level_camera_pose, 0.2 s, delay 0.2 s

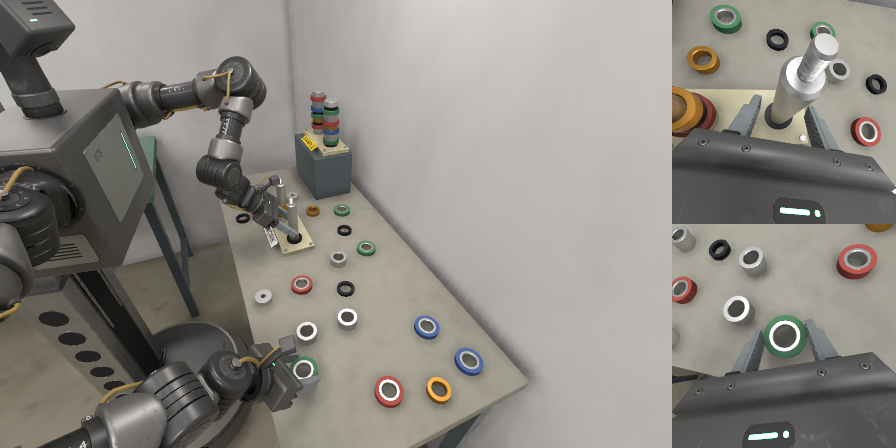R -58 622 315, 52 71 48, 67 0 -74, 57. L -125 596 743, 70 71 13, 18 0 -98, 61. Base. Camera 667, 1 62 78, 100 -1 0
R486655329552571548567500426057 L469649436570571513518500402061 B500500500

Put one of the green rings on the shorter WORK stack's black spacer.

R482642349547571553575500434047 L473633436571571500500500400082
